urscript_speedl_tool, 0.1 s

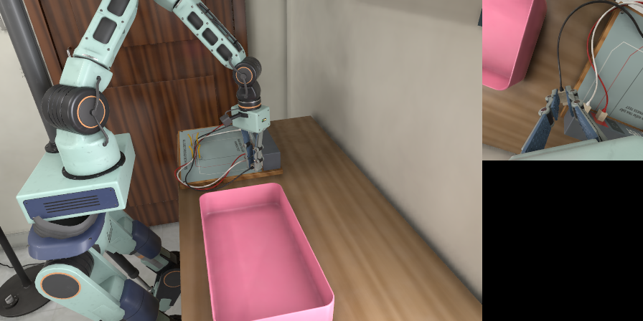R 0 540 914, 1 100 0, -75 1 66, 17. Base. Camera 621, -4 50 86, 100 7 0

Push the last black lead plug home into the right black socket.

speedl(in_tool([-0.046, 0.284, -0.017, 0.00, 0.01, 0.48]), a=5)
rq_move(239)
set_base([0.000, 0.000, 0.00])
